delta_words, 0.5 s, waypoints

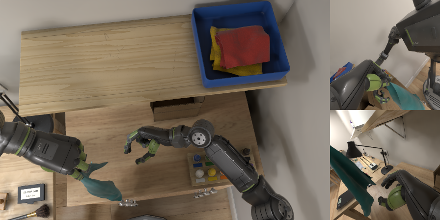R -84 876 151, -60 54 -58, -69 0 72, 30, tips 15 25 124, 24 69 126, 7 69 125, -10 40 67, -21 39 60. L -190 676 76, 25 96 -14, -93 28 24, 0, tips 15 -43 125, 24 -50 126, 5 -49 126, -10 -43 56, -22 -42 51. Base. Camera 1044, 1 95 32, 100 -1 0

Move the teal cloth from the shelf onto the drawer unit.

R left 58 down 17 near 8 tipnear 12 cw 16 tipleft 9 open 1t500500500i500500500m500500500r500500499l500500500 L right 0t501481494i497509496m500509495r500500500l500500500 B500500500
